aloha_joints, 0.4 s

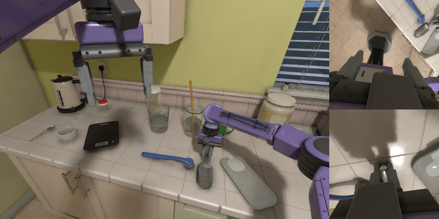R joints 106 56 65 78 -38 -105 85, 544 -371 17, -15 10 -98, -56 -83 0, 17. L joints 155 -13 47 38 54 -153 107, 422 -39 431, 0 0 -100, 0 -100 0, 94. Torso joints 726. Head -19 30. Camera 135 -30 557, 82 -28 -51, -33 -95 0
[2.702, -0.235, 0.821, 0.665, 0.935, -2.668, 1.876, 1.00, 1.845, 0.975, 1.141, 1.354, -0.656, -1.838, 1.491, 0.18, 0.726, -0.332, 0.530]

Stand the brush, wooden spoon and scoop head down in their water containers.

[2.706, -0.232, 0.822, 0.673, 0.927, -2.658, 1.868, 1.00, 1.867, 1.007, 1.162, 1.409, -0.702, -1.840, 1.539, 0.00, 0.727, -0.332, 0.531]
